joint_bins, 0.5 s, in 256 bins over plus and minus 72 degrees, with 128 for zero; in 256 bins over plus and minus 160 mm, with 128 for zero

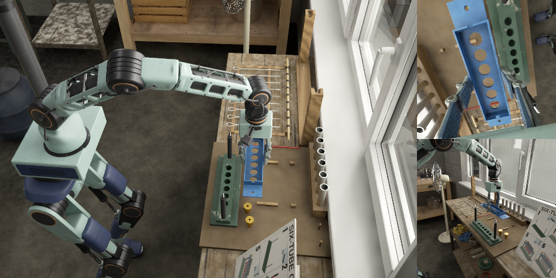R joints 18 50 34 73 -28 64 -72, 640 14 971, 2 0 -100, -100 -1 -2, 58. Torso joints 387. Base. Camera 637 -850 2017, -11 66 -74, 99 12 -4

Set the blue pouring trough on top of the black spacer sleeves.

143 103 133 161 135 119 126 87 128 128 128 128
